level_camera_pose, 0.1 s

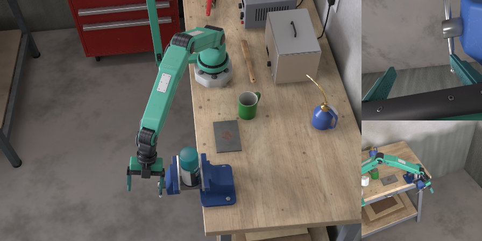R -237 1467 821, -15 92 -36, 99 16 0, 100. Camera 1564, -6 80 60, 100 7 0
R441867455485592464599516500100

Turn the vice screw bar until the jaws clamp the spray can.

R441879450489596474599512502100
